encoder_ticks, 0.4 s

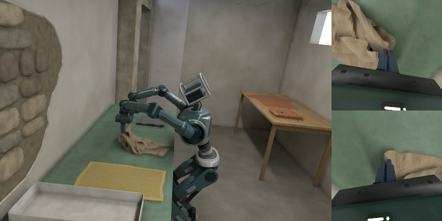R joints 118 26 -117 78 -62 84 -44, 533 -151 129, 0 0 -100, -100 3 0, 3. L joints 120 12 -124 68 -53 79 132, 552 87 131, 2 1 -100, 100 -3 2, 4. Torso joints 258. Base. Camera 215 1732 866, 2 -95 -31, -99 -5 10
3395,2339,721,2931,1340,2999,1546,3,3418,2186,641,2819,1444,2951,3549,4,258,0,0,2048

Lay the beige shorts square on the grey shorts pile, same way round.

3331,2300,722,2828,1334,2994,1480,3,3346,2138,634,2689,1439,2960,3502,2,258,0,0,2048
